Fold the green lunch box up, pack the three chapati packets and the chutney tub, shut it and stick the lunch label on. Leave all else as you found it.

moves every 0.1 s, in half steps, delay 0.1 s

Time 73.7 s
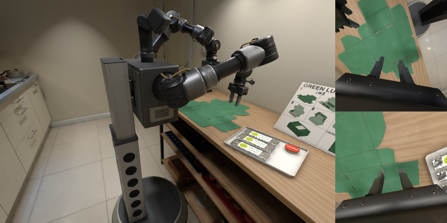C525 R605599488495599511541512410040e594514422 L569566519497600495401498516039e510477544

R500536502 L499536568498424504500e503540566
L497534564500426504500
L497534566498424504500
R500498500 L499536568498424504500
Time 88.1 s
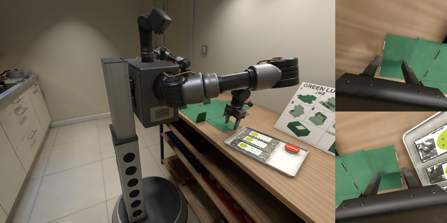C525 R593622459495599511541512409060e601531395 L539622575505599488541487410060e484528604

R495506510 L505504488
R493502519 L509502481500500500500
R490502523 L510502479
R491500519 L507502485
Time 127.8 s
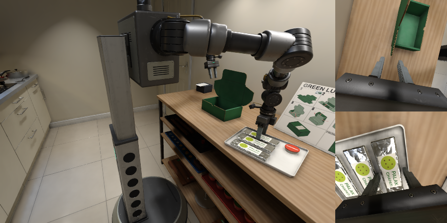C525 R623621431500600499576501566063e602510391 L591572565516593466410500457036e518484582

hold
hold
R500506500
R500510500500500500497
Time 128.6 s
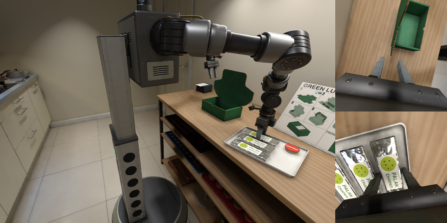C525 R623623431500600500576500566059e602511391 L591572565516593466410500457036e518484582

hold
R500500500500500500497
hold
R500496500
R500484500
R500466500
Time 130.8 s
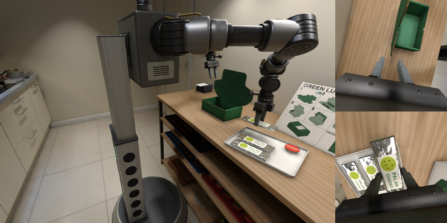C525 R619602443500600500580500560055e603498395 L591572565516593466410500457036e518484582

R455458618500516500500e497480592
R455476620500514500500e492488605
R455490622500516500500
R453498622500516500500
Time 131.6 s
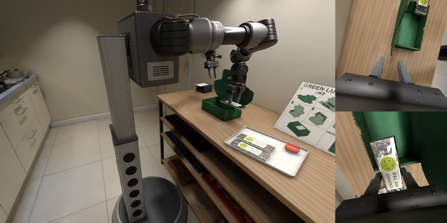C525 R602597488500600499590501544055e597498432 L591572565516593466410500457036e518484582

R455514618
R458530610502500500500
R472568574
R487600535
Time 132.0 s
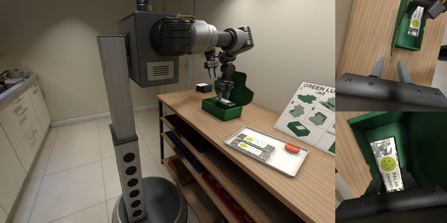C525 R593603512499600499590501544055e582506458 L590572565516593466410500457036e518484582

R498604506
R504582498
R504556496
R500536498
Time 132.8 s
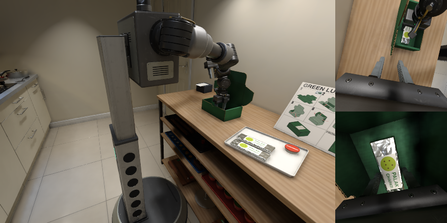C525 R593623513499600500590501544063e575522463 L590572565516593466410500457036e518484582

hold
hold
hold
R500448500
R500398496
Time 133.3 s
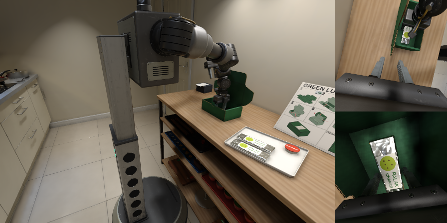C525 R593623513499600500590501544063e575522463 L591572565516593466410500457036e518484582

R502372476
R500390446
R505430407
R506470377
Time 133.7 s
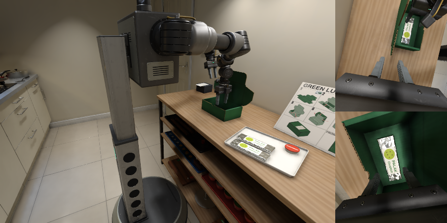C525 R593603508500600500590500544063e585506454 L591572565516593466410500457036e518484582

R505494359
R505500357
R505500359498496500500
R505500359498490500500
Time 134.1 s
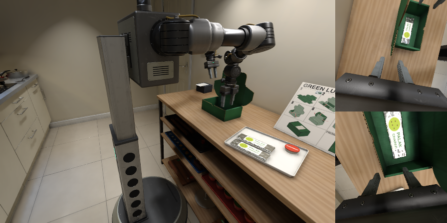C525 R594599484500600500590500544063e598501430 L591572565516593466410500457036e518484582

R503502359500486500500
R503508359500486502500e516490370
R505516361498488502500
R507520363498488500500
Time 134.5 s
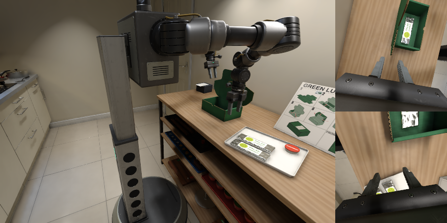C525 R595600456500600500586500551063e603499404 L590572565516593466410500457036e518484582

R505522363500486500500
R503520361500486500500
R503520361500486500500
R504522367500488500500e458522371
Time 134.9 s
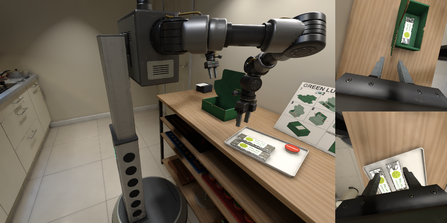C525 R596603430500600500581500558063e601500379 L591572565516593466410500457036e518483582

R503518389498490500500e459520389
R504512417498492500500e466514422
R503506456e481504459
Re495496486
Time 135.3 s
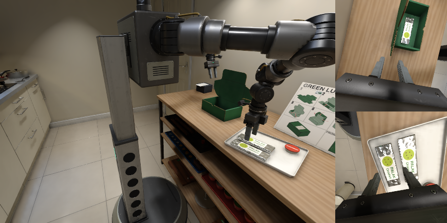C525 R597607407500600500577500564063e593503357 L591572565516593466410500457036e518484582

R500500500
hold
hold
hold
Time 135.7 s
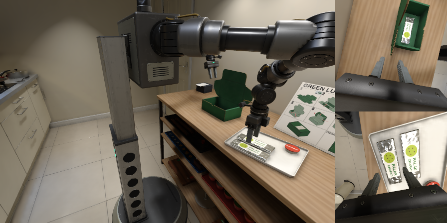C525 R597607405500600499576500565063e592503356 L591572565516593466410500457036e518484582

hold
R500500500
hold
hold
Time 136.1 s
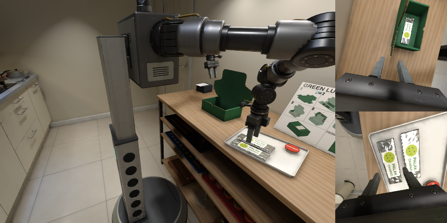C525 R597607405500600499576500565063e592503356 L591572565516593466410500457036e518484582

R500538500
R500572502502500502500
R500580500
R502556502
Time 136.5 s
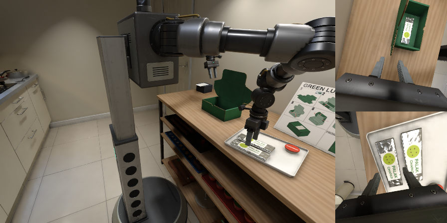C525 R597614405499600500576501565063e593507357 L590572565516593466410500457036e518484582

R500528500
hold
hold
R498498500
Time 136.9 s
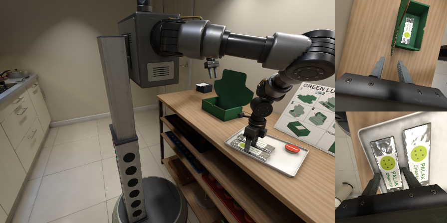C525 R597621406499600500576501565063e593512359 L591572565516593466410500457036e518484582

hold
hold
hold
R500498502
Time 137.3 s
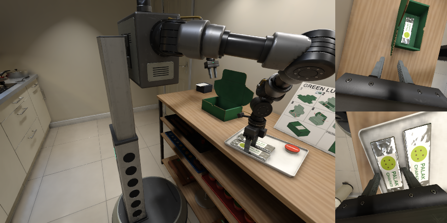C525 R597621406499600500576500565063e593512359 L591572565516593466410500457036e518484582

hold
hold
hold
R500506500
R500512500500498500497
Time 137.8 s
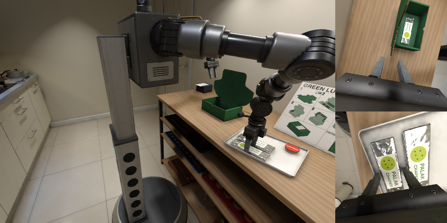C525 R597621406499600500576500565063e593511359 L591572565516593466410500457036e518484582

hold
hold
R500500500
R500500500500500498497
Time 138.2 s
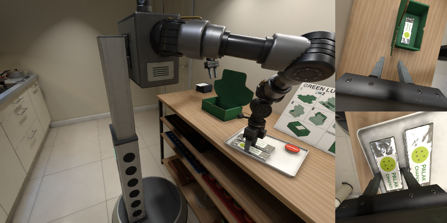C525 R597623406499600500576500565060e593512360 L591572565516593466410500457036e518484582

hold
R500500500500500500497
hold
R500496500
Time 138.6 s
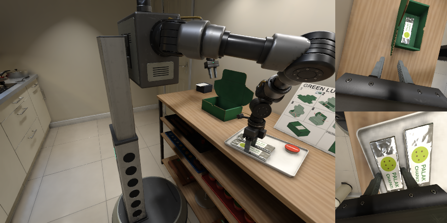C525 R597623406500600500576500565056e593513360 L591572565516593466410500457036e518484582

R500484500
R500466500
R498438500
R498420500
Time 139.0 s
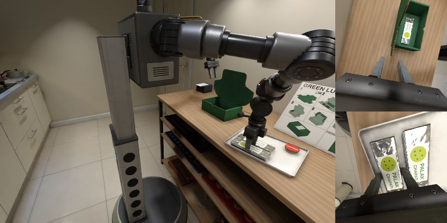C525 R597620406500600500576500565055e593511359 L591572565516593466410500457036e518484582

R498438500
R500472498
R500496498
hold
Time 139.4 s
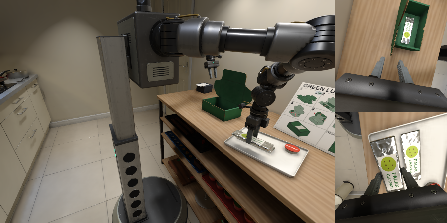C525 R597609406500600500576500565055e592505356 L590572565516593466410500457036e518484582

hold
R498484550500506500500
R496466599500512500500e539484587
R494454631500514500500e547472619
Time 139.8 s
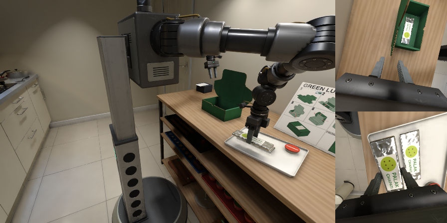C525 R597608408499600500577500564055e593505358 L591572565516593466410500457036e518484582

R494456633498514500500
R494458631500514500500
R494460631500514500500
R494472629500512500500
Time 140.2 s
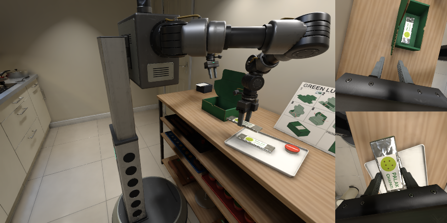C525 R596600434500600500582500557055e601500381 L591573566516593466410500457036e518484582

R494484633500512500500
R494494635502514500500
R495498637502514500500
R494500635500510500500
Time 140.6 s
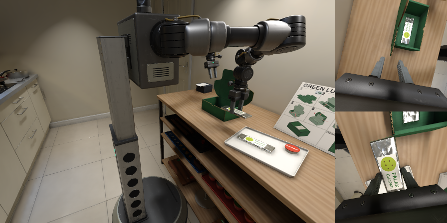C525 R595596459499600500587501549055e603499406 L591572565516593466410500457036e518484582

R492500633500508500500
R492500635
R494502635
R494504635
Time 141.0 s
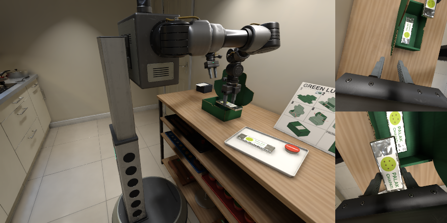C525 R594596485499600500590501543055e598501431 L591572565516593466410500457036e518484582

R494514629
R496552599
R499588558
R502596524
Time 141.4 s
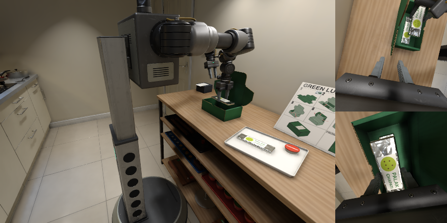C525 R593600510499600500590501543055e585506455 L591572566516593466410500457036e518484582

R504580506
R504556496
R502538496
R500522498
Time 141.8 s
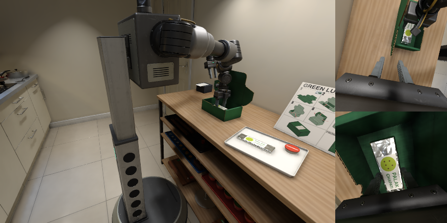C525 R593616513499600500590501543055e578518461 L591572565516593466410500457036e518484582

R500512500500500498511
hold
hold
hold
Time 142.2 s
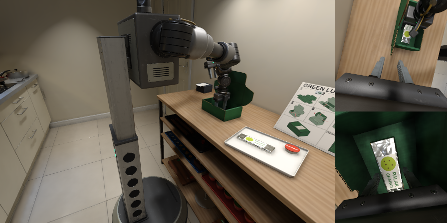C525 R593619513500600500590500543066e577520462 L591572565516593466410500457036e518484582

hold
R500500500
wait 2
R500448498
R501400492
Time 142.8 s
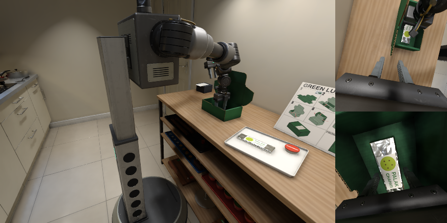C525 R593619513500600500590500543066e577520462 L591572565516593466410500457036e518484582

R509382465
R512410427
R520450392
R524480372
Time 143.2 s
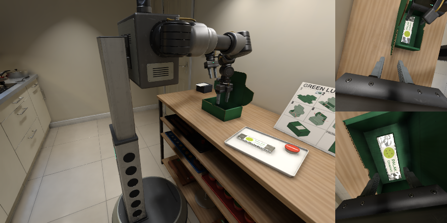C525 R594601507500600500590499543066e587506452 L590572566516593466410500457036e518484582

R525498362500498502500
R525500362500494502500
R523502362500490502500
R524502364498488500500
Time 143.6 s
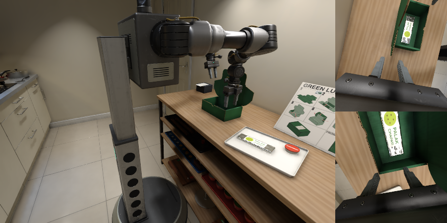C525 R599599482500600501589499545066e599503427 L591572565516593466410500457036e518484582

R524508366498486500500
R524514366500484500500
R524522366500484502500
R524526366500484502500
